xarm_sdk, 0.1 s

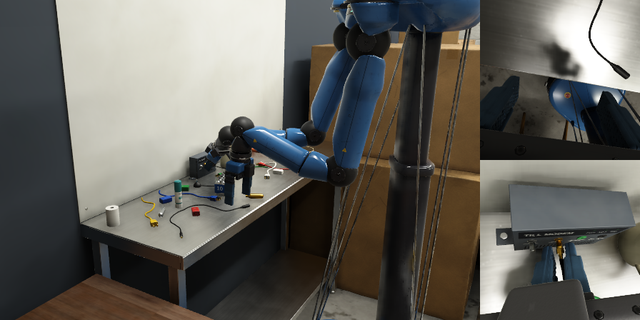R 607 -300 49, 44 -55 -71, -38 -83 41, 15. L 438 120 81, 7 -3 -100, -42 -91 0, 94. Base. Camera 277 1482 606, 11 -95 -28, -99 -11 0
right.set_servo_cartesian([606.7, -299.8, 49.0, 150.2, -35.0, -6.7])
right.set_gripper_position(131)
left.set_servo_cartesian([437.9, 119.7, 81.4, -179.9, -4.3, -25.0])
left.set_gripper_position(850)
base.move(0.0, 0.0, 0.0)

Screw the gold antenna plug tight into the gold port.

right.set_servo_cartesian([606.9, -299.7, 49.3, 129.4, -26.7, 4.0])
left.set_servo_cartesian([438.0, 119.8, 81.2, -180.0, -4.3, -25.0])
